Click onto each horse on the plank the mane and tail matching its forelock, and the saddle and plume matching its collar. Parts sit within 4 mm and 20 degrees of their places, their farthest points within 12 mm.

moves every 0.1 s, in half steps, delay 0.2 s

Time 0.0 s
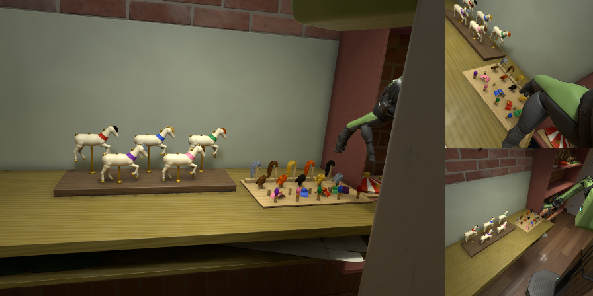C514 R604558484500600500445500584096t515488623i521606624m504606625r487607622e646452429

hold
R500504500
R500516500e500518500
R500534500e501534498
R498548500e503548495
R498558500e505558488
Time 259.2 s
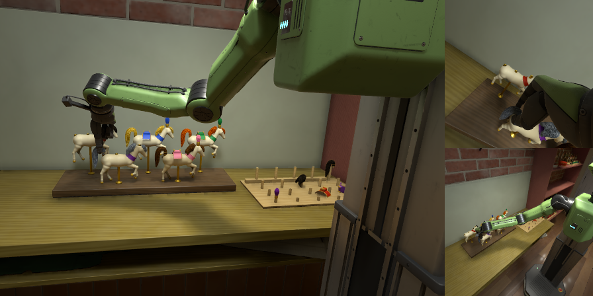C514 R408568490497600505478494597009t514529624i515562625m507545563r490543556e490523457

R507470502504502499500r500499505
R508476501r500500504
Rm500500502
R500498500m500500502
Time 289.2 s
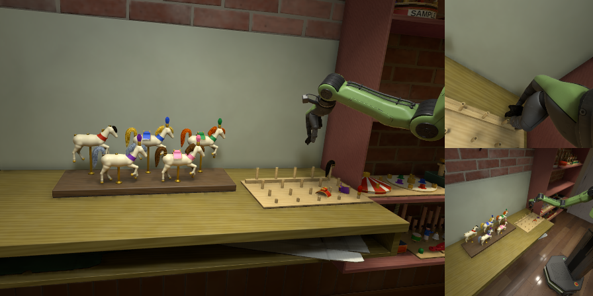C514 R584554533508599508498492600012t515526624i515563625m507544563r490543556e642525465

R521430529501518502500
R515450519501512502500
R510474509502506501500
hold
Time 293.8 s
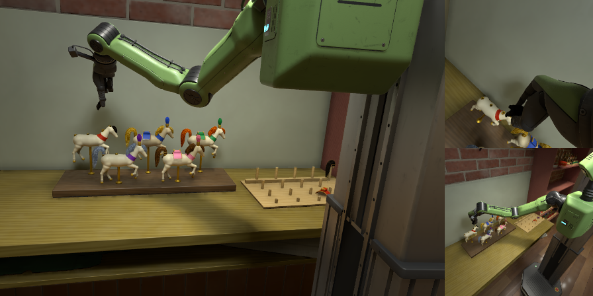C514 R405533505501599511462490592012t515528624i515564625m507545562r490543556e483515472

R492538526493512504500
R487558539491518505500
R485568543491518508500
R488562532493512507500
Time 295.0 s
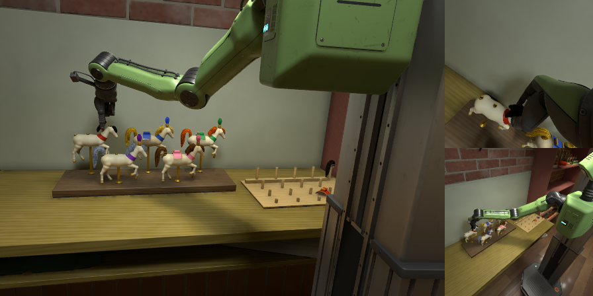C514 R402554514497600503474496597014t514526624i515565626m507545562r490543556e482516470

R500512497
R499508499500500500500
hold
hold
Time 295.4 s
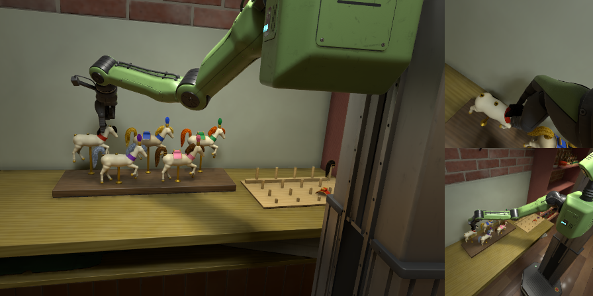C514 R402556514497600503474496597014t515527624i515566626m507545562r490543556e482517470

Rt501509498i502489497
Rt500503499i500496499
Rt500499500i500501500
Rt500498500i500502500
Rt500497500i500503500
Rt500496500i500504500
Rt500494501i500507500m500499505r500498504
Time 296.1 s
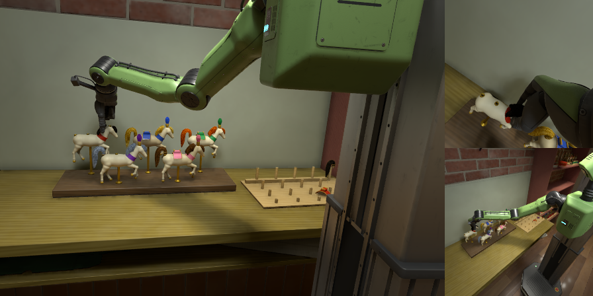C514 R402557514497600503474496596017t515525624i515568626m507545562r490543556e482517469

Rt500496501m500499506r500499505
Rm500500506r500499505
Ri500501500m499500506r500499505
R500496500m499499505r500499505
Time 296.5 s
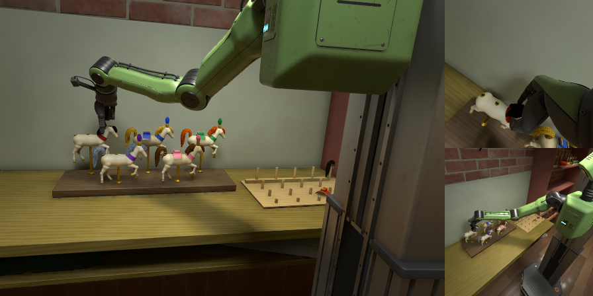C514 R402557514497600503474496596025t514519624i515574626m507544566r490542559e482517469

R501484499t501500500m500499504r500499504
R504472499501500499500m500500502
R504476499m500500502
hold
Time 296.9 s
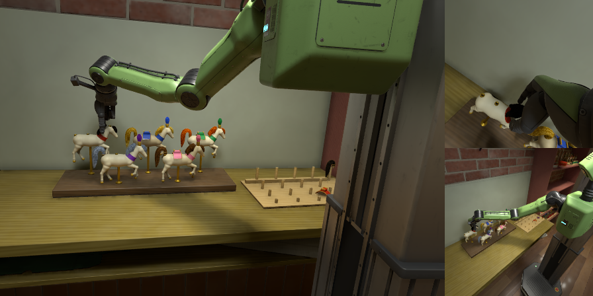C514 R402556514497600503474496597026t514519625i515575626m506544573r490541565e482516470

R500498500500500500500
R500500500
Rt500505500i500495500
Ri500494500
Rt500505500i500494500
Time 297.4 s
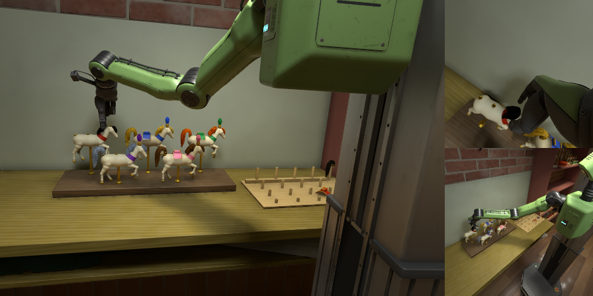C514 R402553514497600504474495597026t515519625i515575626m506543574r490540566e482516470

Rt500505500i500494500
Rt500504500i500494500
Rt499505500i500494500
Rt500505500i501493500
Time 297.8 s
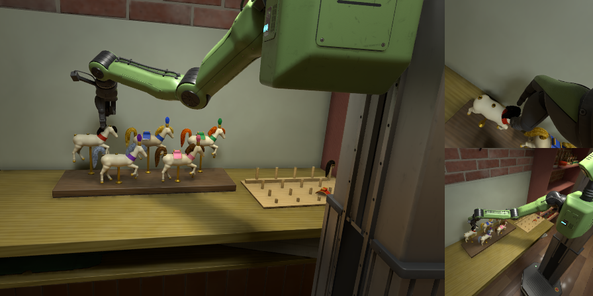C514 R402553514497600504474495597017t515525625i515569626m506543574r490540566e482516470

Rt500505500i501493500
Rt500501499i500497499
Rt501507498i501491497m500500499r500500499
R500504500m500500497r500500498
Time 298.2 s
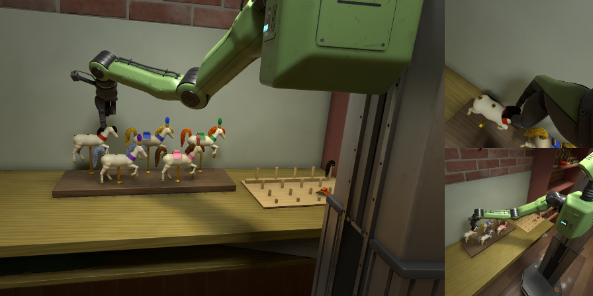C514 R402553514497600504474495597010t515529625i515564627m506544574r490540566e482516470

R499514501t500508498i501491497r500500497
R500526503i501492498m500500497r500500497
R500536506497500500500m500500497
R500544508
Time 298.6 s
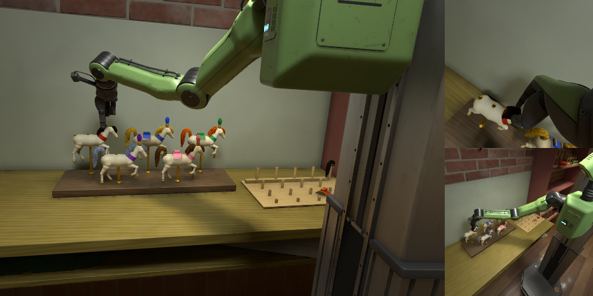C514 R402553514497600504474495596008t515530624i515562625m506544572r490541563e482516470

R501544510i501491498
R502544509
hold
hold
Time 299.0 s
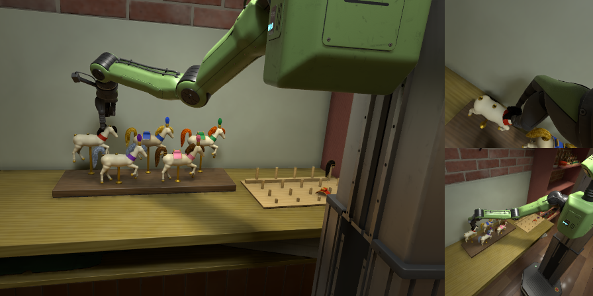C514 R402554514495600504474495596009t514529624i515561625m506544569r490540562e481515470

R504522502
R504502496502500496500
R503500497
hold
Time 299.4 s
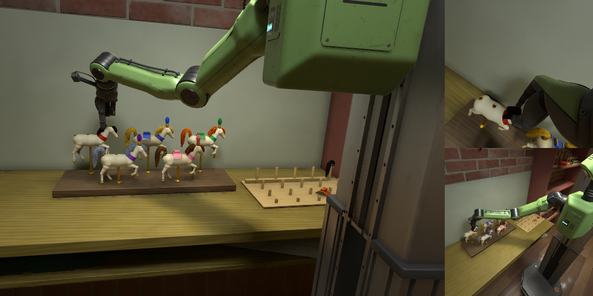C514 R402553514496600504474495597008t515530624i515562626m506544569r490540562e481515470

hold
Rr500501499
Rt500505499i501493498
Rt500501500i500498500r500499500
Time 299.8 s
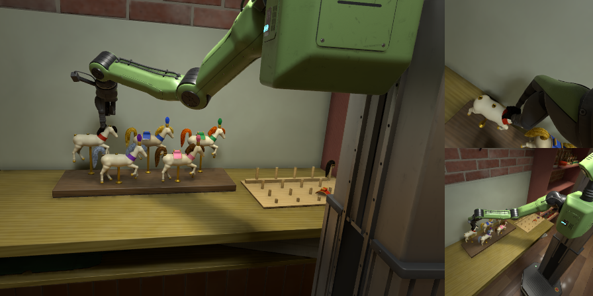C514 R402553514497600504474495596007t515531624i515562626m506544569r490541562e482516470

Rt500499500i500501500r500499501
Rt500498500i500502500
Rt500496500i500503500
Rt500495500i500504500
Rt500488500i500513499m500500502r500500502
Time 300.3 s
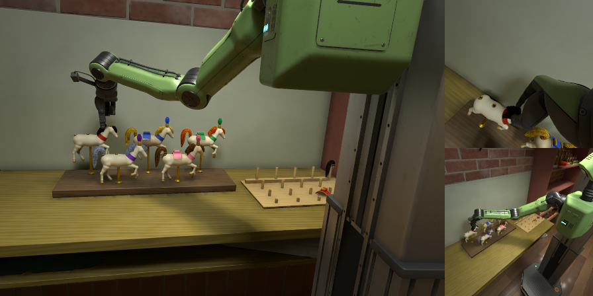C514 R402553514497600504474495596010t515529624i515564626m506544569r490540562e482516470

Rt500492500i500514499r500500503
Rt500496500i500509499m500500502
Ri500501500m500500503r500500502
R499494499i500497500
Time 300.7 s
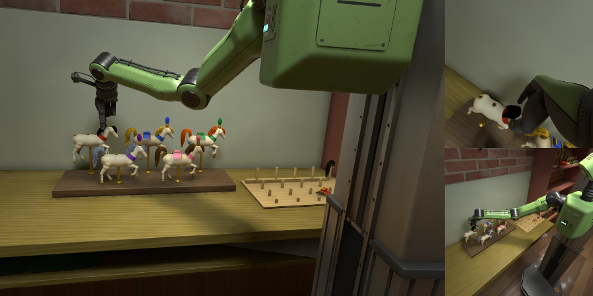C514 R403554514497600504474495596026t515519624i515576625m506544571r490540564e483516470

R499478499m500500502
R502462496501502499500
R510456478503502500500
R518462454504500502500
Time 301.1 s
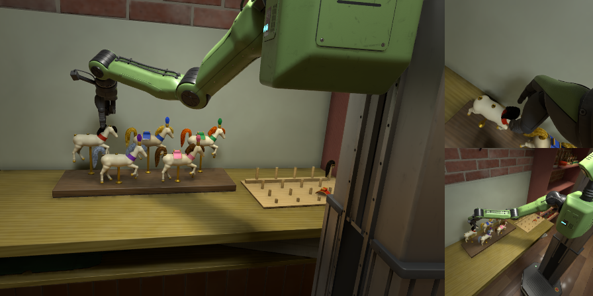C514 R402551514497600505474495597025t515520624i515575625m506544574r490540566e482516470

R528478432505498506500
R534492418504496510500
R537500413501496513500
R536502414499494514500
